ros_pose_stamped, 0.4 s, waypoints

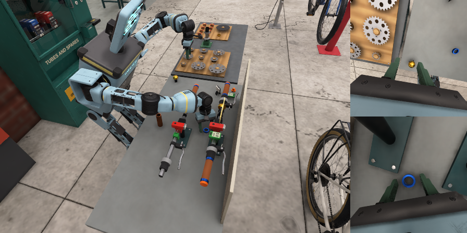R 675 -113 17, 14 -21 -97, -86 -51 -1, 59. L 431 377 221, 0 -1 -100, 1 -100 1, 46. Base. Camera 804 -928 987, -26 65 -72, 95 31 -6
right_pose: {position: {x: 0.6750, y: -0.1133, z: 0.0169}, orientation: {x: 0.860, y: -0.494, z: 0.114, w: 0.059}}
right_gripper: {position: 0.0587}
left_pose: {position: {x: 0.4305, y: 0.3774, z: 0.2208}, orientation: {x: 1.000, y: 0.005, z: 0.002, w: 0.003}}
left_gripper: {position: 0.0462}
base: {forward: 0.0000, left: 0.0000, turn_left: 0.000}

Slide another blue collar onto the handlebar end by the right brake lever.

right_pose: {position: {x: 0.6751, y: -0.1131, z: 0.0164}, orientation: {x: 0.862, y: -0.490, z: 0.113, w: 0.060}}
right_gripper: {position: 0.0187}
left_pose: {position: {x: 0.4303, y: 0.3769, z: 0.2205}, orientation: {x: 1.000, y: 0.008, z: 0.002, w: 0.008}}
base: {forward: 0.0000, left: -0.0002, turn_left: 0.000}
